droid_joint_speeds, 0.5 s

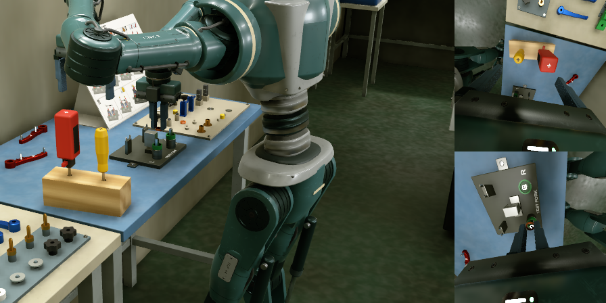R joints 89 9 -107 106 -95 74 -6, 339 29 97, -1 -1 -100, -97 -23 1, 17. L joints 122 84 -106 131 -77 100 -32, 311 330 274, 0 0 -100, 98 18 0, 110. Torso joints 486. Base. Camera -678 1374 734, 47 -79 -39, -85 -53 4

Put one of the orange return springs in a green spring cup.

[-0.05, -0.07, -0.02, -0.06, -0.04, -0.02, 0.10, 1.00, 0.00, 0.00, 0.00, 0.00, 0.00, 0.00, 0.00, 0.00, 0.000, 0.000, 0.000, 0.000]
